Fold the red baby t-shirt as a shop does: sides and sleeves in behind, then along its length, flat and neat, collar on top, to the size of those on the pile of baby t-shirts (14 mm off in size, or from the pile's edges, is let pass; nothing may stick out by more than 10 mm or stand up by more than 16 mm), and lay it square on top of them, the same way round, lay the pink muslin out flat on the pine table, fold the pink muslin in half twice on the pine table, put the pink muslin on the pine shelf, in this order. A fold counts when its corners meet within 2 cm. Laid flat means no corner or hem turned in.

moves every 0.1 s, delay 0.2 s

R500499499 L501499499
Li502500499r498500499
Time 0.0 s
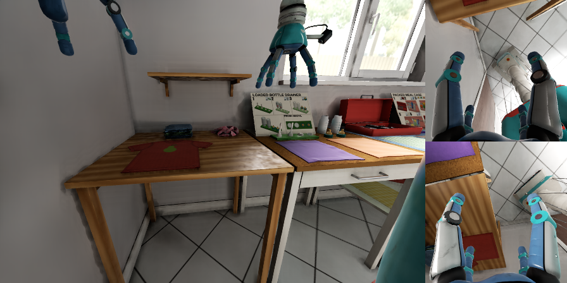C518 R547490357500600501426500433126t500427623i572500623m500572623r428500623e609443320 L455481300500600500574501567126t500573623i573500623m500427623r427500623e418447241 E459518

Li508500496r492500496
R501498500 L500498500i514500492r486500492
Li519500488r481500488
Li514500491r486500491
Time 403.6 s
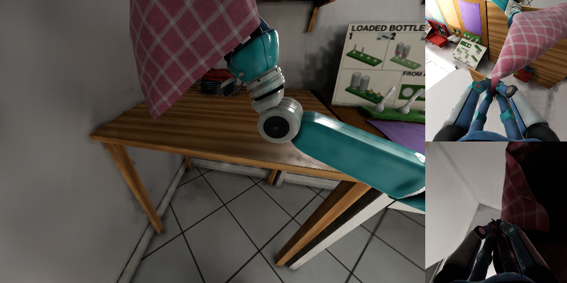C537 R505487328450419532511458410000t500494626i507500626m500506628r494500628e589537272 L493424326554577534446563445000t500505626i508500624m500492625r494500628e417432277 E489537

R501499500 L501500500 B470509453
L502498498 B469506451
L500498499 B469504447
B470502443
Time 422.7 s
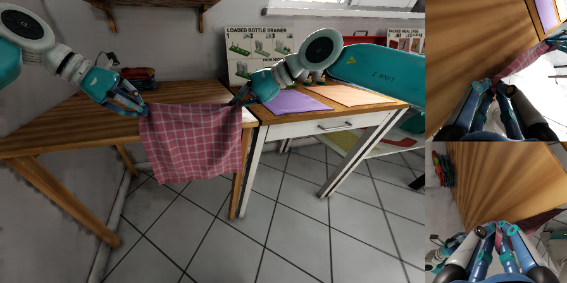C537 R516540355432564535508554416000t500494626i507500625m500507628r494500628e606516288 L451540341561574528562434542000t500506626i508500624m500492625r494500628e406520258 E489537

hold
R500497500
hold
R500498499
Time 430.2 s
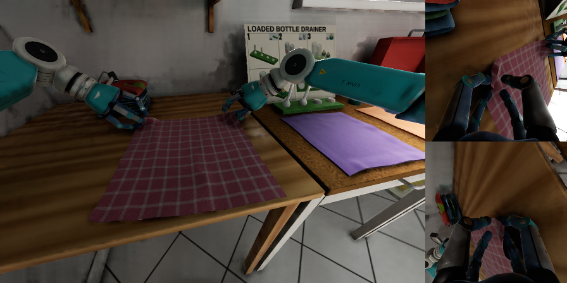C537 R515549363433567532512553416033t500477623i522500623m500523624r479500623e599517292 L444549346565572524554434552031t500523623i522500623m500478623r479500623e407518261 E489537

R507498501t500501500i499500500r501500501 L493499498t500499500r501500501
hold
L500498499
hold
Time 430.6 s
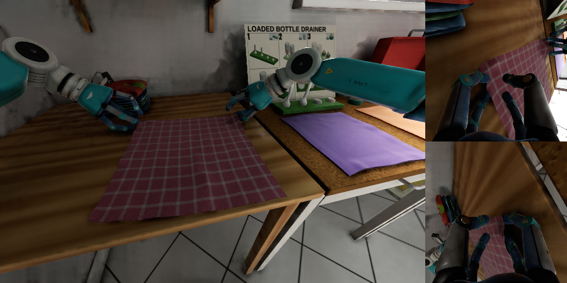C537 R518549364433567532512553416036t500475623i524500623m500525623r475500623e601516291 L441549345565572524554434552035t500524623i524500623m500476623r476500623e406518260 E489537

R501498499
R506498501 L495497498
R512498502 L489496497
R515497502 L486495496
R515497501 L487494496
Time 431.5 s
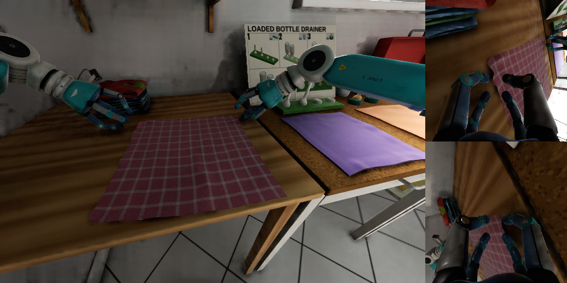C537 R526548365433567532512553416035t500476623i524500623m500524623r476500623e605515290 L434547343565572524554434552034t500524623i524500623m500476623r476500623e402518259 E489537

R505483493 L500486492
hold
R500498500
hold
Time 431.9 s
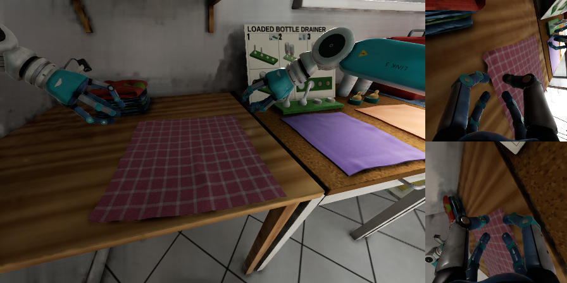C537 R529541362433567532512553416035t500476623i524500623m500524623r476500623e611512289 L433541340565572524555434552034t500524623i524500623m500476623r476500623e399518256 E489537

hold
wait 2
R500498499 L501497500
hold
hold
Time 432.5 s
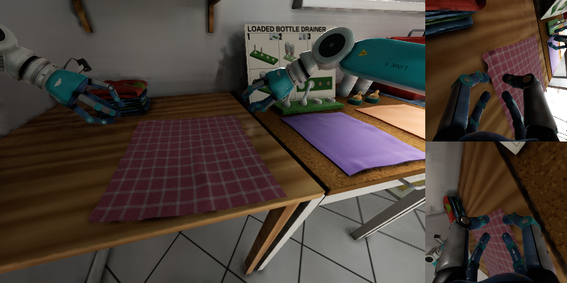C537 R529541362433567532512553416035t500476623i524500623m500524623r476500623e611512289 L433541340565572524554434552034t500524623i524500623m500476623r476500623e399518256 E489537

hold
R500497499501496499500 L500498499502503501500
R500497498503491498500 L501497499503506502500
R499496498505487496500 L502496499503509504500
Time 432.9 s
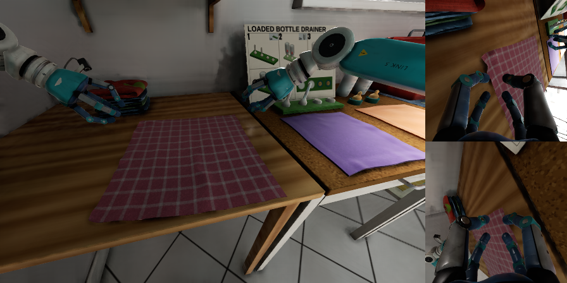C537 R529541362433567532512553416035t500476623i524500623m500524623r476500623e611512289 L433540340565572524554434552034t500524623i524500623m500476623r476500623e399518257 E489537

R499495498507484495500 L502496499503511505500
R499495498507483495500 L502495499504512505500
R498496497507483496500 L502495498504512505500
R498496497507482495500 L502495498504513505500
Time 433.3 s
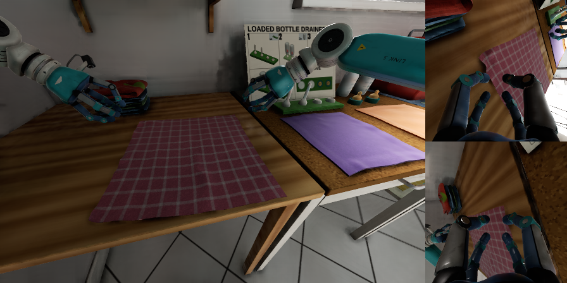C537 R528540362431568525529557423035t500476623i524500623m500524623r476500623e610510291 L434540340564575519564435542034t500524623i524500623m500476623r476500623e399515259 E489537

R498495497507482495500 L503496499504513505500
R499495498507483495500 L503495499504512505500
R499495498507483495500 L503495498504512505500
R498496497507483495500 L502495498504512505500
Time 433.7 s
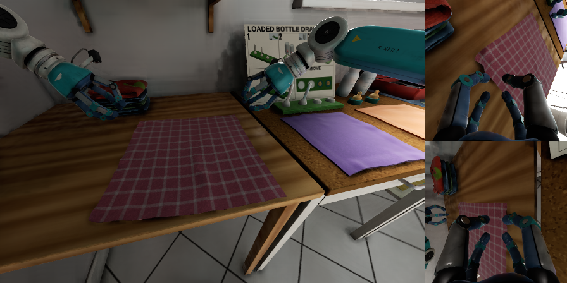C537 R528539360431571514551561440035t500476623i524500623m500524623r476500623e608507295 L435539339561578512575438525034t500524623i524500623m500476623r476500623e399512262 E489537

R498496497507483495500 L502496498504513506500
R499496497507483495500 L502496499504512506500
R499496497507482495500 L503496499504512505500
R498496497507482495500 L503497498504513505500
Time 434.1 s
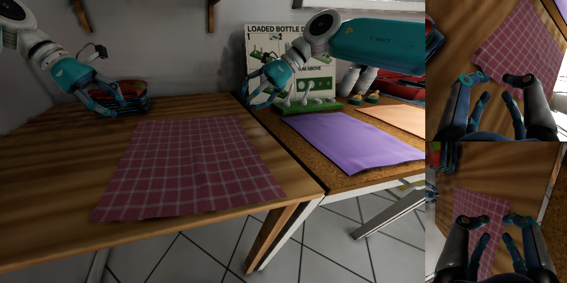C537 R527538359434575504569562462035t500476623i524500623m500524623r476500623e605504298 L436538339556583506582444507034t500524623i524500623m500476623r476500623e400508265 E489537

R498496498507483495500 L503496498505513505500
R498496498507483496500 L502496498504512505500
R498496497507483496500 L502495498504512505500
R498496497507482495500 L503495498504512505500
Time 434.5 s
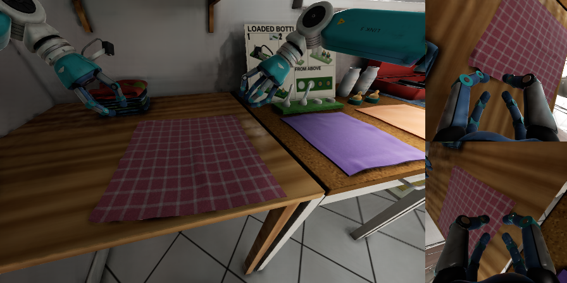C537 R527537358440580495580559488035t500476623i524500623m500524623r476500623e601500302 L437537338550587501586450488034t500524623i524500623m500476623r476500623e401506267 E489537

R498495497507482495500 L503496498504512505500
R498495497507483495500 L503496498504513505500
R499496497507483495500 L503496499504513505500
R498496497507483495500 L503496498504512505500
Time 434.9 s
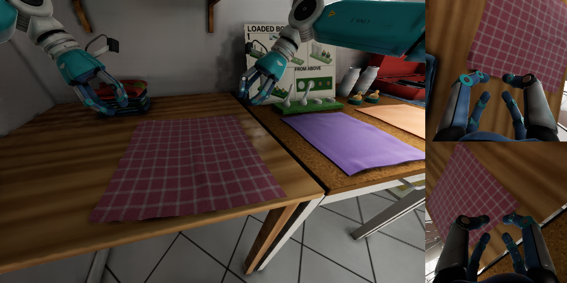C537 R526536357447584489583554516035t500476623i524500623m500524623r476500623e598497305 L437536338543590497586458470034t500524623i524500623m500476623r476500623e402503269 E489537

R498496497507483495500 L502496498504512505500
R498496496507482495500 L502495498505512505500
R498496496507482495500 L503496498505512505500
R498496497507483495500 L503496498504512506500
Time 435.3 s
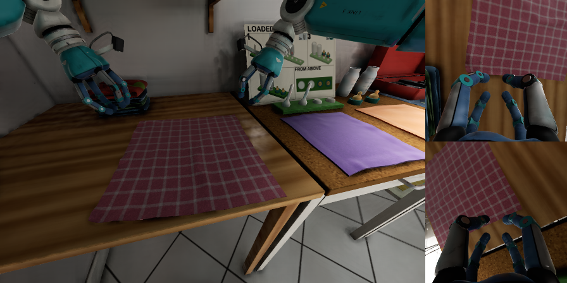C537 R525535356457589486579545541035t500476623i524500623m500524623r476500623e594494308 L438535337536593495581467452034t500524623i524500623m500476623r476500623e402501271 E489537

R498495497507483495500 L502496498504513506500
R498496497507483495500 L503496498504513505500
R498496496507483495500 L502496498504512505500
R497496496507482495500 L503496498504512505500
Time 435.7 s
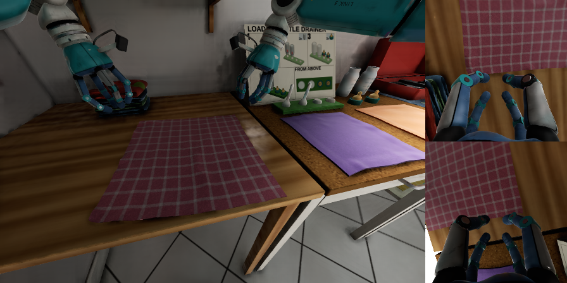C537 R525534355467593485568534565035t500476623i524500623m500524623r476500623e591491310 L439534337527596496573477436034t500524623i524500623m500476623r476500623e403499272 E489537

R498496496507482496500e495498502 L502496498504512505500
R498496497507483496500 L503496498504512505500
R498496496507483495500 L503496498504512505500
R498495496507482495500 L503496498504512505500
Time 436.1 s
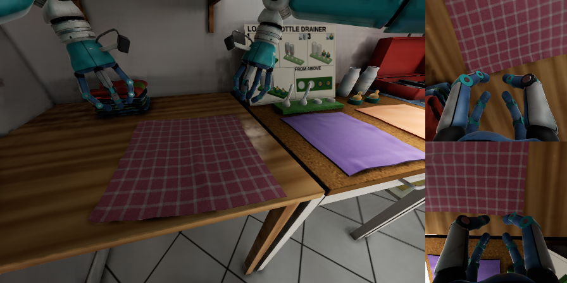C537 R524533354477597488550522584035t500476623i524500623m500524623r476500623e589488311 L440533336519598497561486422034t500524623i524500623m500476623r476500623e403498273 E489537

R498496496507483495500 L502496498504512505500
R498496497507483495500 L502496498504513505500e497494501
R498496497507483495500 L503496498504513505500
R498496496507482496500 L503496497504512505500
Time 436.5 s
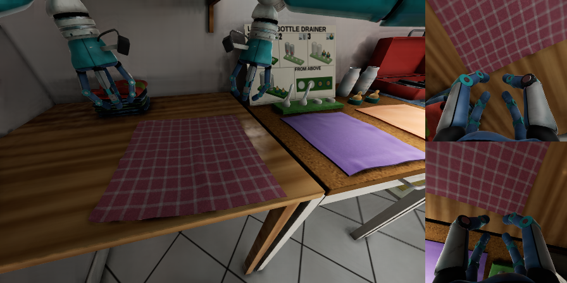C537 R523532353487599493528510595035t500476623i524500623m500524623r476500623e587486312 L441532336511599500547495412034t500524623i524500623m500476623r476500623e403496273 E489537

R499496496507482496500 L503496497504512505500
R499496496507484495500 L502496498504511505500
R498496496506486496500 L502496498504510505500
R498497497505489497500 L501497498503508504500
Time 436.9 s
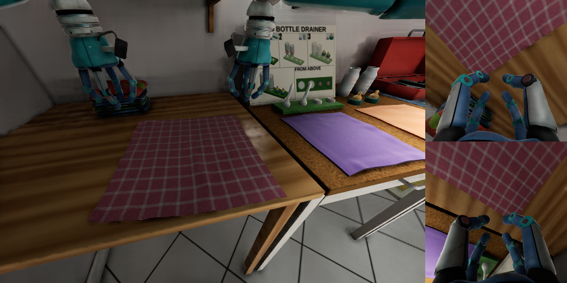C537 R523531352494600501502499600035t500476623i524500623m500524623r476500623e587484313 L442531335504600504529503404034t500524623i524500623m500476623r476500623e402494274 E489537

R500497498503492498500 L501498499502506503500
R500498498501496499500 L501498499501503501500
hold
hold
